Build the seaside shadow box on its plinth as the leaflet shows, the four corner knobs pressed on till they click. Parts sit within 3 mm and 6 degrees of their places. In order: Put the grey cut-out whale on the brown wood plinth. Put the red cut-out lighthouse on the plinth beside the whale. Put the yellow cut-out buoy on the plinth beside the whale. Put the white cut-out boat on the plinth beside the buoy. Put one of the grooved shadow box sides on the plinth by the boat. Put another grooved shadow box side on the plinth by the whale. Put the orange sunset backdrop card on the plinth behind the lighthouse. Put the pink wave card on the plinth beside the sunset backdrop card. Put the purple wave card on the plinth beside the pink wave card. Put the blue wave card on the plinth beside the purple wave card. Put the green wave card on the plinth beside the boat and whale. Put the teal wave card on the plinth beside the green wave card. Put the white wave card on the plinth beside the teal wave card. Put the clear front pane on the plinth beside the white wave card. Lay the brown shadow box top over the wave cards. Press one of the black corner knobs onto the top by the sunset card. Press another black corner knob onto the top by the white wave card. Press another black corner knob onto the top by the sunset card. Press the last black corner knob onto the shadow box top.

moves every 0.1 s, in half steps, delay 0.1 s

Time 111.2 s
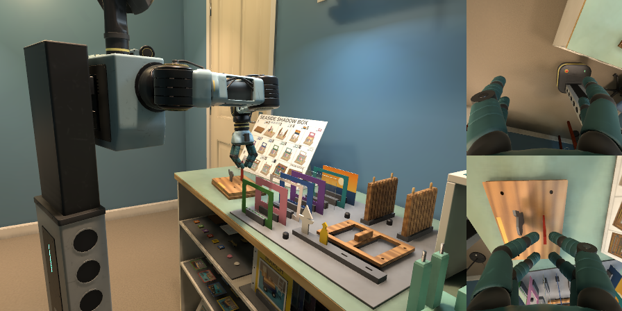C512 R512570535508599488593497537013t519485631i519515631m481515631r481486631e522500468 L403516597501600500572500430112t519566631i519434631m481434631r481566631e339481558

R505456486
R512440472e517466477 Le502494500
R517436452498498500500
R529446427498496500500
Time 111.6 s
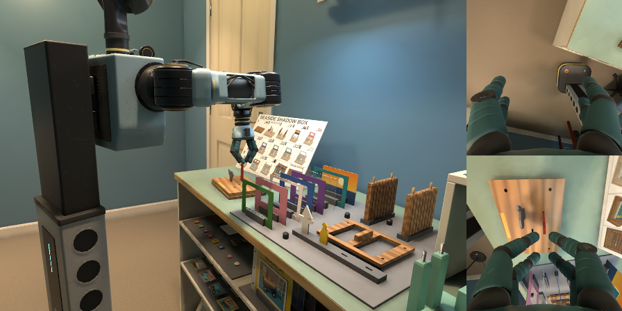C512 R513562533508599488593497537013t519485631i519514631m481515631r481485631e524496464 L403517597500600500572499430112t519566631i519434631m481434631r481566631e339481558

R538462402498496500500
R547480381498496500500
R550492370496496499500
R553500363494496500500e533494376
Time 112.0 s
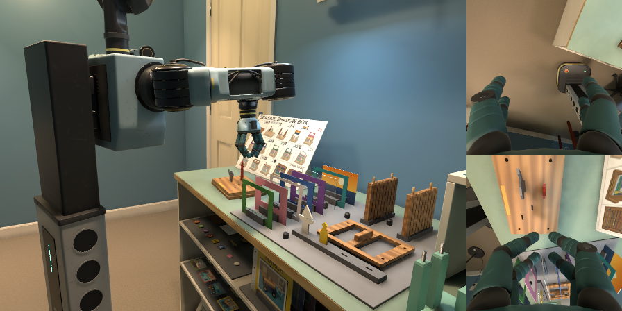C512 R518556520508599489592497540013t519485631i519514631m481515631r481485631e531493451 L403516597501600500572499430112t519566631i519434631m481434631r481566631e339481558

R553504363494494500500e524496371
R553504363e513500369
R552504361496494501500e502506366
R554504361494494501500
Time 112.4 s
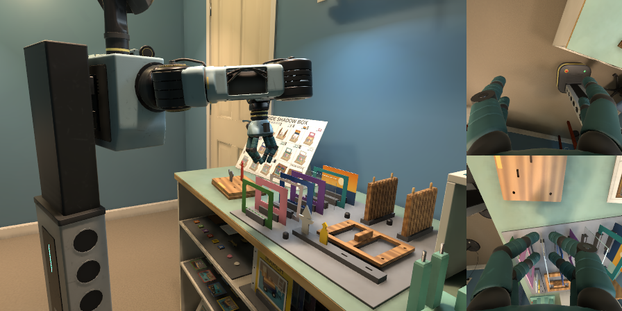C512 R528556494509599487590497543013t519485631i519514631m481515631r481485631e536493423 L403516597501600500572499430112t519566631i519434631m481434631r481566631e339481558

R554502361
R554502361494496501500
R553504363496496499500
R553506363496494499500
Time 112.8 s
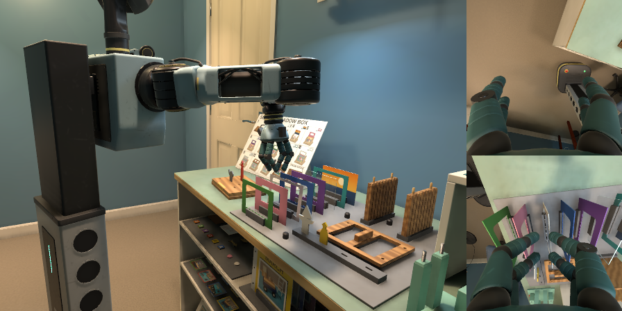C512 R538557471509599486589498546013t519485631i519514631m481515631r481485631e531496400 L403516596501600500572499430112t519566631i519434631m481434631r481566631e339481558

R553506363496494499500
R552510361494494500500
R553514363
R553522365496496499500e425522422
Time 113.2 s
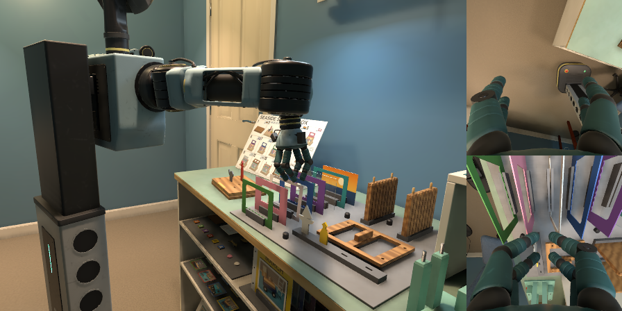C512 R546558451510598485587498548013t519485631i519514631m481515631r481485631e522498385 L403516596501600500572499430112t519566631i519434631m481434631r481566631e339481558

R552530368496494499500
R547538375
R543542384496496499500
R536538405496496499500
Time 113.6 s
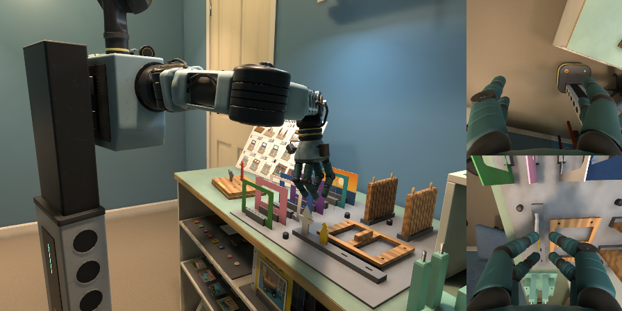C512 R555562429510598484586499551013t519485631i519514631m481515631r481485631e510501372 L403516596500600500572500430112t519566631i519434631m481434631r481566631e339481558

R527532427
R515522453
R508512473
hold
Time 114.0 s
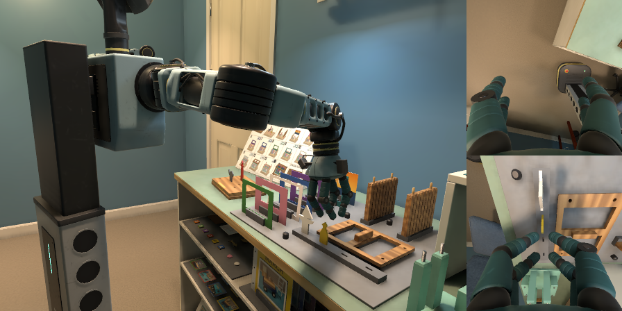C512 R560568415511598483585500553013t519485631i519514631m481515631r481485631e504502368 L403516596500600500572500430112t519566631i519434631m481434631r481566631e339480558

hold
R500500498
hold
hold
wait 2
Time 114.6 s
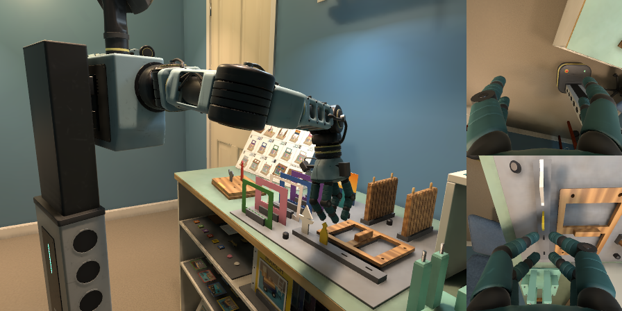C512 R561569414511598482585500553013t519485631i519514631m481515631r481485631e504502368 L403516596500600500572500430112t519566631i519434631m481434631r481566631e339481558

R496500501
hold
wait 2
R498504499
R496512499
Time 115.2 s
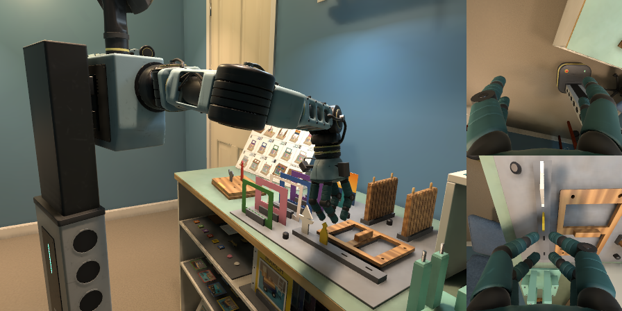C512 R560569414511598482585500553013t519485631i519514631m481515631r481485631e504502368 L403516596500600500572500430112t519566631i519434631m481434631r481566631e339481558

R496522499
R496530501
R496528501e505508505
R498522500
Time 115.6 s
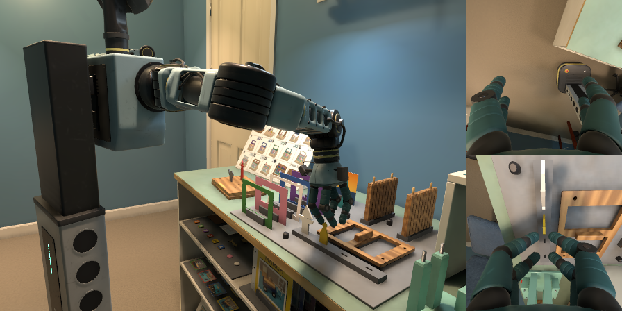C512 R560573414511598482585500553013t519485631i519514631m481515631r481485631e505502369 L403516596500600500572500430112t519566631i519434631m481434631r481566631e339481558

hold
hold
R498500499
hold
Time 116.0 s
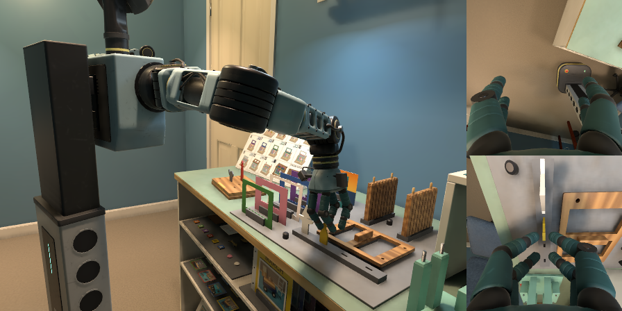C512 R560575414511598482585500553013t519485631i519514631m481515631r481485631e505503369 L403516596500600500572500430112t519566631i519434631m481434631r481566631e339481558

hold
Rt500505500i500494500m500495500r500505500
hold
Rt500505500i500494500m500495500r500505500
Rt500505500i500494500m500495500r500505500
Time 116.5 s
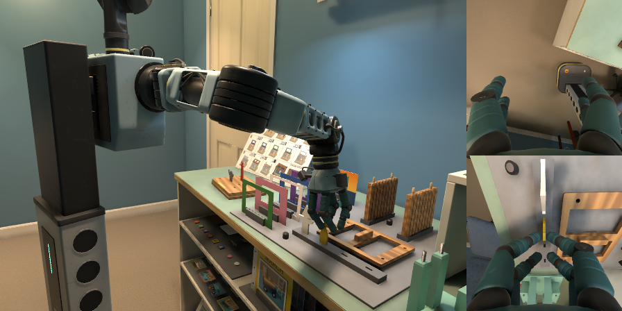C512 R560575414511598482585500553003t519490631i519509632m481510631r481490631e505503369 L403516596500600500572500430112t519566631i519434631m481434631r481566631e339481558

Rt500505500i500495500m500495500r500505500
Rt500500499i500499499m500495500r500505500
Rt500503498i500493497m500496498r500504498
Rt500507496i500488493m500492495r500508495
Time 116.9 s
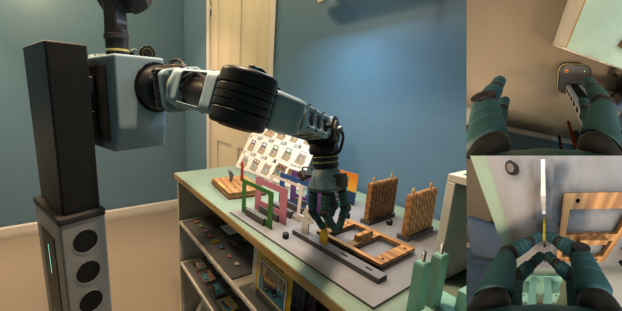C512 R560575414511598482585500553001t519491631i519508632m481507632r481493632e505503369 L403516596500600500572500430112t519566631i519434631m481434631r481566631e339481558

Ri500488495m500492495r500508495
Rm500492496r500508496
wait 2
R498496499
R498490500
R497474503
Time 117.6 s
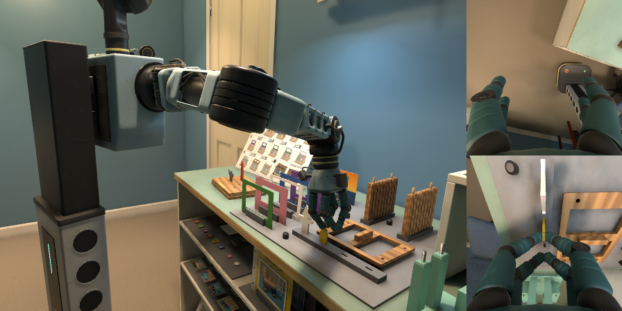C512 R560575414511598482585500553000t519492631i519507631m481506630r481494630e505502368 L403516596500600500572500430112t519566631i519434631m481434631r481566631e339481558

R496454507
R492428516
R488410528
R484400543499502502500
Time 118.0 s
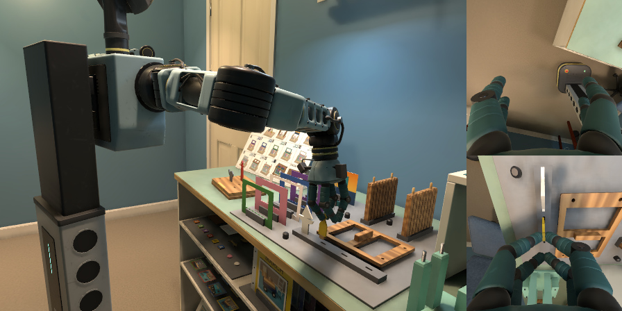C512 R559566416511598483585500553000t519492631i519507631m481506630r481494630e504502368 L403516596500600500572500430112t519566631i519434631m481434631r481566631e339481558

R479402557
R471418573500504502500
R464442587500504500500
R457472601500504500500
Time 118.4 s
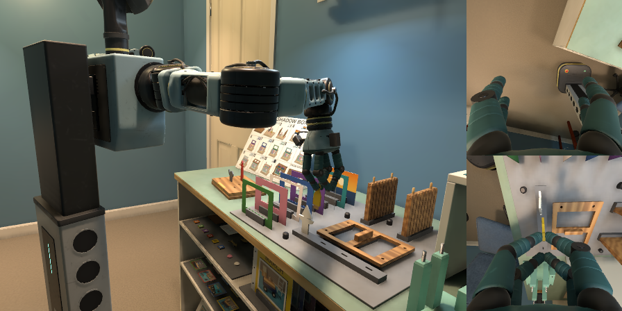C512 R555551427510598482586500551000t519492631i519507631m481506630r481494630e510500372 L403516596500600500572500430112t519566631i519434631m481434631r481566631e339480558

R451496611500506500500
R447512618500506500500
R443522619500506502500
R439526620500506502500
